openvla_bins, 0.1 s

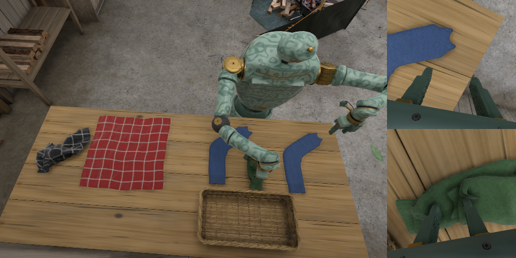R 324 216 1124, 0 40 92, 20 -90 39, 36. L 733 13 1115, -1 48 88, 100 -8 6, 60. Base. Camera 1900, 1 -48 -88

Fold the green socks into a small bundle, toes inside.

128 129 124 125 127 126 95 128 128 128 128 128 128 140 128 128 128
